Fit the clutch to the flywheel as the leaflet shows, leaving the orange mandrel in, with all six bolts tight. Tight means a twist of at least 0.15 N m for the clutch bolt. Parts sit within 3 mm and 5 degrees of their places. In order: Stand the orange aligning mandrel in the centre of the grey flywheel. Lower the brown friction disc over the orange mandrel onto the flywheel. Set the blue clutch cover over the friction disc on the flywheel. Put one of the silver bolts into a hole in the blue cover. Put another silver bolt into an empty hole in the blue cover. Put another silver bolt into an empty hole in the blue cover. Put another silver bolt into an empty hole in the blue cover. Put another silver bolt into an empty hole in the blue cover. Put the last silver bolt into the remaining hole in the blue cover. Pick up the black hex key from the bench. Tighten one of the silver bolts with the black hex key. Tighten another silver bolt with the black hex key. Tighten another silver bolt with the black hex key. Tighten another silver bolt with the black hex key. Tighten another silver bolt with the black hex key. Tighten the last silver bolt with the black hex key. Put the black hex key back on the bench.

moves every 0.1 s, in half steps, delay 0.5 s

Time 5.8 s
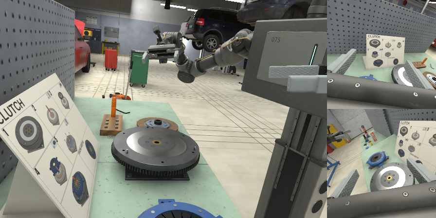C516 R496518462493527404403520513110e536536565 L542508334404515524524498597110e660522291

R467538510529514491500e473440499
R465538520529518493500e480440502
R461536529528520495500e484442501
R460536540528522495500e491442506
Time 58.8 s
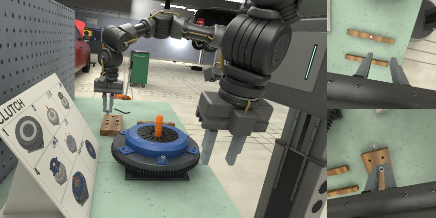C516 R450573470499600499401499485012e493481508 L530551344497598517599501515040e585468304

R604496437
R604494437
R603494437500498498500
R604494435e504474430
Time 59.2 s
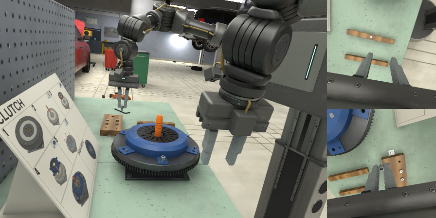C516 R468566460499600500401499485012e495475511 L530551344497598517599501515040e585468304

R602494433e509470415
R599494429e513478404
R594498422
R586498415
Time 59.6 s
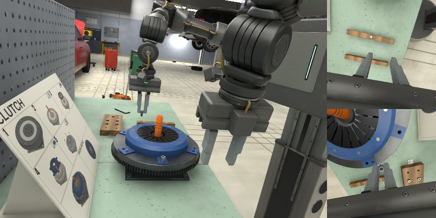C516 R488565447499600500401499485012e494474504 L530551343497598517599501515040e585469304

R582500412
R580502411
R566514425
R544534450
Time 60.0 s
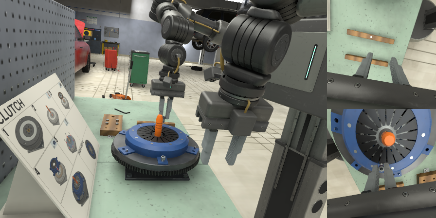C516 R509564434500600500401500484012e496469488 L530551343497598517599501515040e585469304

R520546476
R505544493
R498530500
hold
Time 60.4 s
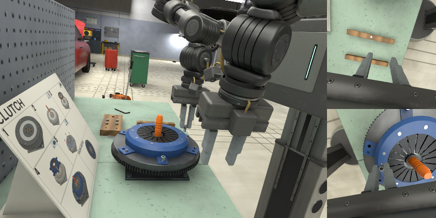C516 R525564417500600500401500485012e500470466 L530551344497598517599501515040e585469304

hold
hold
hold
R500506502
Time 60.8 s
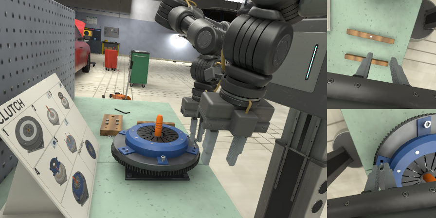C516 R532572410500600500401500485012e503477457 L530551343497598517599501515040e585469304

R501512504
R502516502
R500512500
R500510500
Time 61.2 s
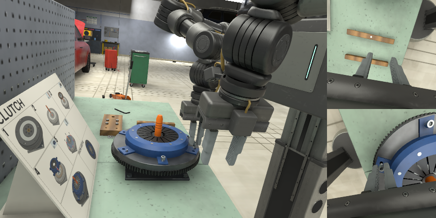C516 R532573410500600500401500485012e503478457 L530551343497598517599501515040e585469304

R500510502
R500510502
R500508500e505498493
Re503496495
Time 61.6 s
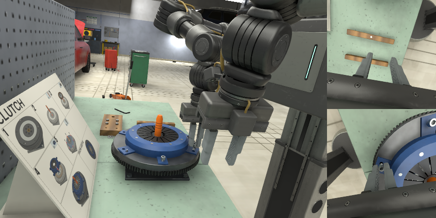C516 R532575410500600500401500484012e503480457 L530551344497598517599501515040e585469304

hold
R500500500
hold
hold
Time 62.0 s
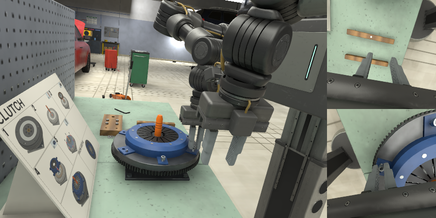C516 R532578410500600500401500484012e502481456 L530551343497598517599501515040e585469304

hold
hold
R502500498
hold
hold
R502500498500498500510
R502500498500498500508
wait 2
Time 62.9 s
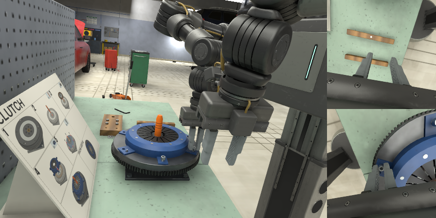C516 R532578410500600500401500484012e503481456 L530551344497598517599501515040e585469304

hold
hold
R500488502
R498468502
R487450517
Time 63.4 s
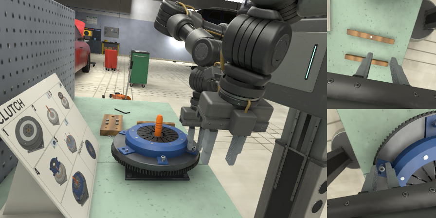C516 R532578410500600500401500484020e503481455 L530551343497598517599501515040e585469304

R467444541
R447456564
R431478581
R424496589
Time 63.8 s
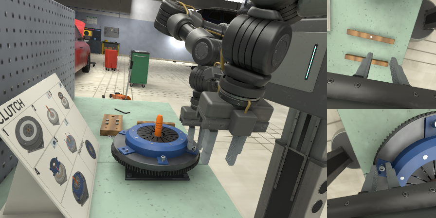C516 R532577410500600500401500484020e503480456 L530551343497598517599501515040e585469304

R420504589
R420506585e484498602
R417508584
R417510582
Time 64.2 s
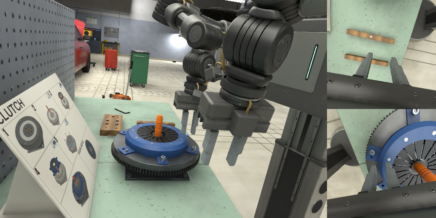C516 R524567419500600500401500484020e500473465 L530551343497598518599501515040e585469304

R413512581
R413512581
R413512581
R415512580
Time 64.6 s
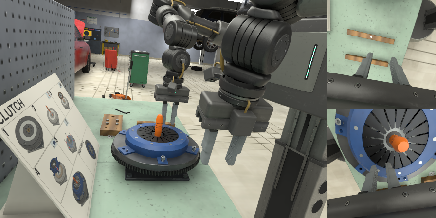C516 R508568436500600500401500484020e495472487 L530551343497598517599501515040e585469304

R414512578e508506557
R414512578e508504547
R412512579e507508539
R416516578e506512532
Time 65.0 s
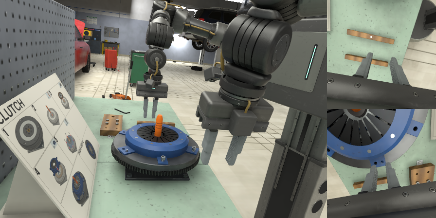C516 R491570453501600500401501484020e494474506 L530551344497598517599501515040e585469304

R420524573e502526524
R438538560500500502500e499538516
R458556540e495550505
R479568520e493544497
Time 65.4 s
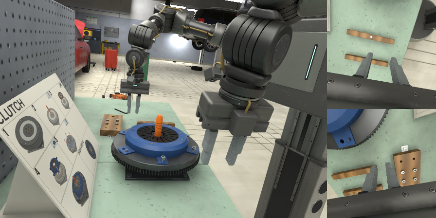C516 R473573469501600500401500484020e496476518 L530551344497598517599501515040e585469304

R491568506
R498556500
R502544498
R502528500
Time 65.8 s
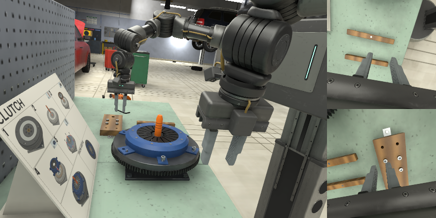C516 R459579482500600500401500484020e496481523 L530551344497598517599501515040e585469304

hold
hold
hold
hold
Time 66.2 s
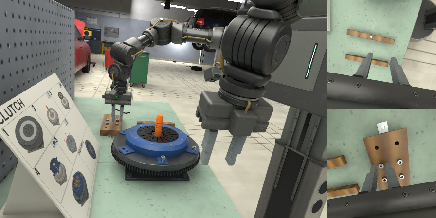C516 R457592484500600500401500484020e495489521 L530551343497598517599501515040e585468304

hold
R500500500500500500480
hold
hold
hold
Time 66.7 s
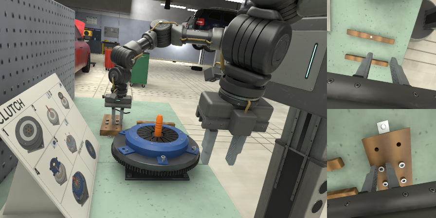C516 R457594484500600500401500484020e495492520 L530551343497598517599501515040e585468304

hold
hold
R500490500
R500472500
R500446500
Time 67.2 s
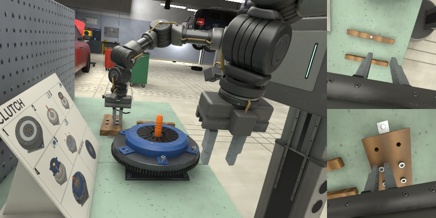C516 R457594484500600500401500484012e495492520 L530551344497598517599501515040e585468304

R502422500
R503408493
R506398479
R512414453
R518444422
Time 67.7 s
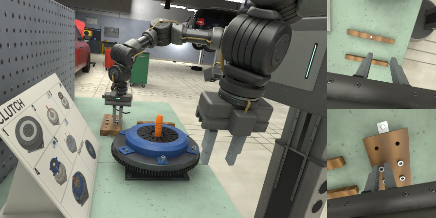C516 R457591484500600500401500484012e495490521 L530551343497598517599501515040e585468304

R524474398
R527490390
R529494387
R529496389
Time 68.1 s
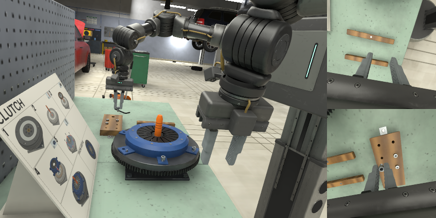C516 R458572481499600499401499484012e496480523 L530551344497598517599501515040e585468304

R529494389e498498409
R527496390e503496406
R529494387
R527494388
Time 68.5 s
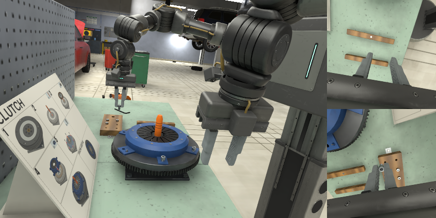C516 R463567461500600500401500484012e494476511 L530551343497598517599501515040e585468304

R529494389
R527496391
R527496391
R527498391
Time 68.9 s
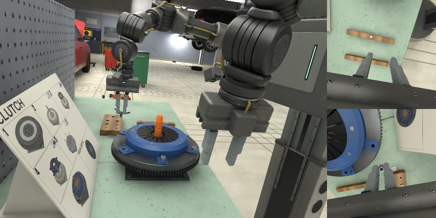C516 R468566439500600500401500484012e494476493 L530551344497598517599501515040e585469304

R523512411
R514534445
R506546479
R499540496
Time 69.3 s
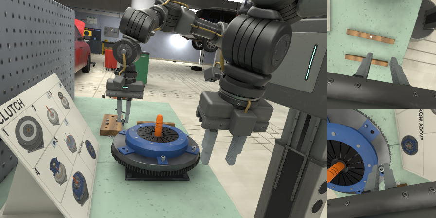C516 R474565417500600500401500484012e497476472 L530551343497598517599501515040e585469304

R498528502
hold
hold
hold
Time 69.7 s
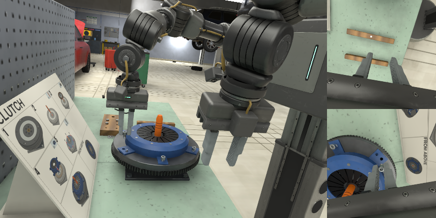C516 R478569401500600500401500484012e503480455 L530551343497598518599501515040e585469304

hold
hold
hold
hold
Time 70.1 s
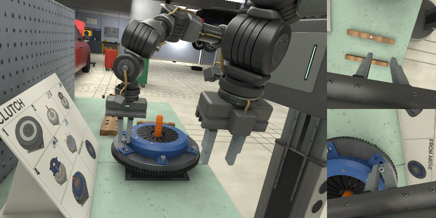C516 R478574401500600500401500484012e504484453 L530551344497598517599501515040e585469304

R500500500
hold
hold
R500506502
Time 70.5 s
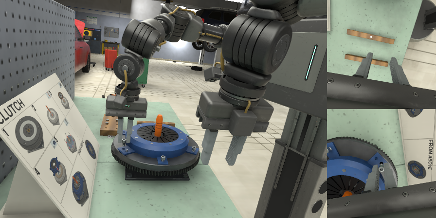C516 R478574401500600500401500484012e504484453 L530551344497598517599501515040e585469304

R503512504
R503514504
R500512500
R500510500
R500510500
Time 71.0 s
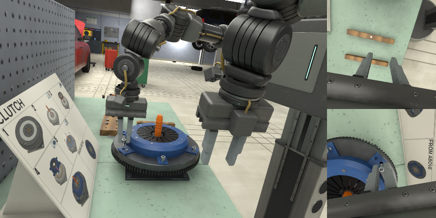C516 R478574401500600500401500484012e504484453 L530551343497598517599501515040e585469304

R500510500
R500508500
hold
hold
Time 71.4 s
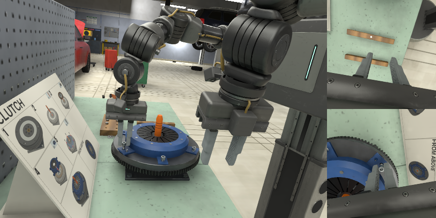C516 R478576401500600500401500484012e503486454 L530551343497598517599501515040e585469304

R500502500500500500510
R500502500500500500508
hold
hold
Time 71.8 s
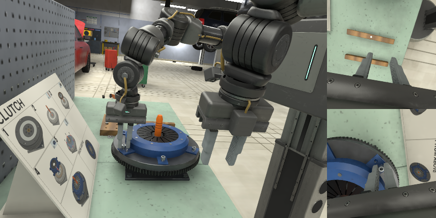C516 R478578401500600500401500484012e503487453 L530551343497598517599501515040e585469304

R502496502
R502478502
R499458508
R489444530
R480448558
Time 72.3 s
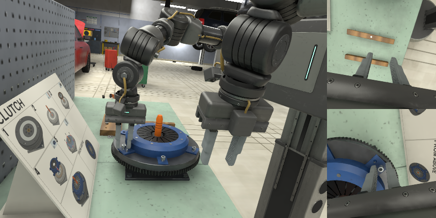C516 R478578401500600500401500484020e503488453 L530551343497598517599501515040e585469304

R468472585500502500500
R461496600
R456510607
R458510605
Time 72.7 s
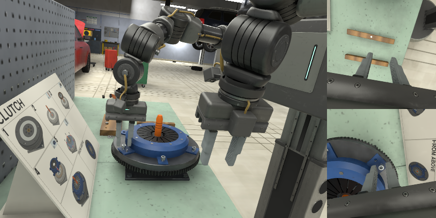C516 R478575401500600500401500484020e503485454 L530551343497598518599500515040e585469304

R460510605
R462510604
R460510605
R460510605
